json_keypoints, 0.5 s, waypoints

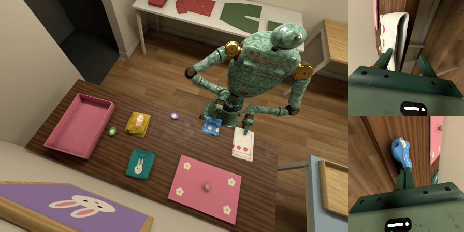R 455 -182 71, 78 0 -62, 62 1 78, 2. L 444 95 -22, 89 0 -46, -46 -1 -89, 71. Base. Camera 1025 -368 1124, -41 -10 -90, -33 94 5
{"right": {"points": [361.7, -182.2, 145.7, 448.5, -182.1, 62.1, 462.4, -181.9, 79.5]}, "left": {"points": [337.2, 94.8, 32.5, 423.3, 94.3, -62.6, 464.7, 94.8, 17.9]}, "base": [0.0, 0.0, 0.000]}

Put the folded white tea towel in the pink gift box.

{"right": {"points": [361.8, -182.2, 145.7, 449.3, -182.1, 63.0, 461.8, -181.9, 78.6]}, "left": {"points": [327.6, 94.9, 37.7, 413.7, 94.7, -56.6, 454.2, 94.9, 20.9]}, "base": [0.0, 0.1, 0.000]}
